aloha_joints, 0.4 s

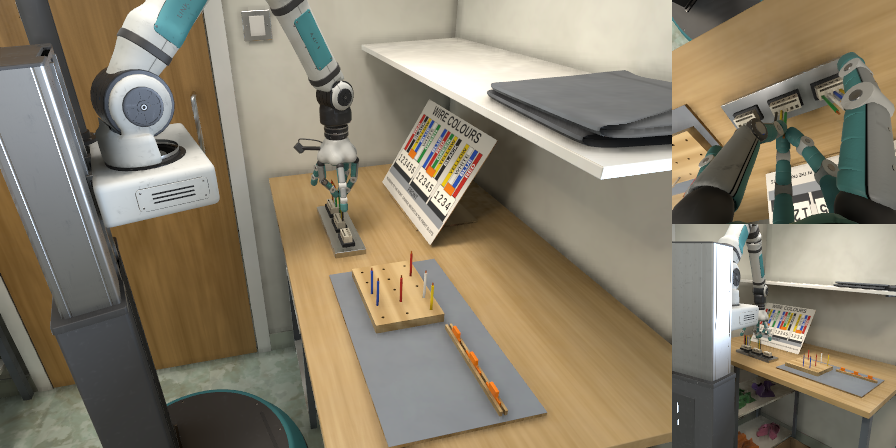R joints -11 34 118 0 28 11, 503 90 122, 0 0 -100, 100 -1 0, 1, tips 0 -8 146, 92 -29 144, 6 7 146, -6 7 147, -90 -29 144. Torso joints 774. Base. Camera 23 -912 630, 37 80 -48, 90 -44 -4
[-0.196, 0.586, 2.068, 0.004, 0.489, 0.198, 0.01, 0.000, -0.008, 0.146, 0.092, -0.029, 0.144, 0.006, 0.007, 0.146, -0.006, 0.007, 0.147, -0.090, -0.029, 0.144, 0.774, 0.000, 0.000, 0.000]

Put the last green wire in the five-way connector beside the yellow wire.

[-0.197, 0.613, 2.053, 0.004, 0.477, 0.200, 0.00, 0.000, -0.001, 0.143, 0.090, -0.029, 0.144, 0.001, 0.003, 0.143, -0.003, 0.001, 0.143, -0.090, -0.029, 0.145, 0.774, 0.000, 0.000, 0.000]
